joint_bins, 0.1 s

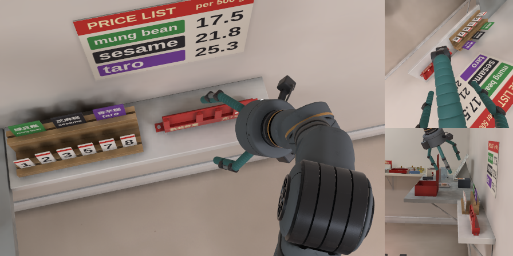R joints -36 67 24 123 50 36 89, 580 7 290, 44 25 -86, -4 97 26, 128. Torso joints 922. Base. Camera 247 194 1300, 33 -11 -94, -31 -95 1

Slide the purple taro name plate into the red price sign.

127 129 129 128 130 128 126 255 128 128 128 128
